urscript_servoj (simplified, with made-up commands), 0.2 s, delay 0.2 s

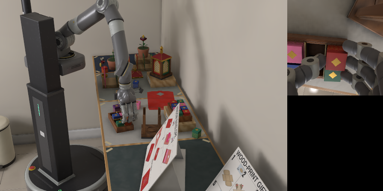R joints 65 49 -37 101 30 49 -23, 39 -570 72, 0 -5 -100, -39 -92 5, 32, tips 0 -27 175, 30 21 177, 0 28 178, -30 22 177. Torso joints 794. Base. Camera -1174 -1859 1087, 65 62 -45, 69 -72 0
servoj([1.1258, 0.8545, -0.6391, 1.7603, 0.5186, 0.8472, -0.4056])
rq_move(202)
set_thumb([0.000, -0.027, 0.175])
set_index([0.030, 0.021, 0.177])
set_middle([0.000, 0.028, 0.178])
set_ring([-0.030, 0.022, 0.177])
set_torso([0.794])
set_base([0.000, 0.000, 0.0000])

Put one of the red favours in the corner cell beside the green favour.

servoj([1.1243, 0.8512, -0.6413, 1.7607, 0.5155, 0.8504, -0.4051])
rq_move(198)
set_thumb([0.000, -0.029, 0.175])
set_index([0.030, 0.023, 0.177])
set_middle([0.000, 0.030, 0.178])
set_ring([-0.030, 0.024, 0.177])
